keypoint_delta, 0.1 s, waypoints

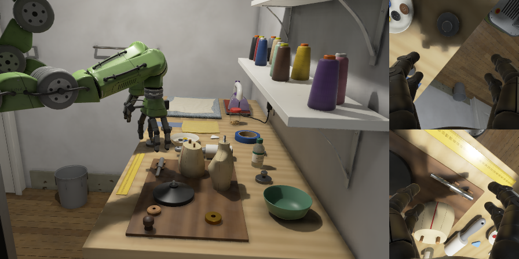R -123 386 982, -1 100 -1, -53 0 85, 106, tips 18 -61 147, 18 61 147, -18 61 147, -18 -61 147. L -205 381 1263, 0 99 10, -84 5 -55, 112, tips 18 65 148, 18 -62 149, -18 -62 149, -18 62 149. Base. Camera 1410, 1 33 94, 100 -4 0

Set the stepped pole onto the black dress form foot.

R502505497506500513493500487t500503500i500495500m500495500r500505500 L513503493490497534513502464t500498499i500498498m500498498r500502498 B500501500
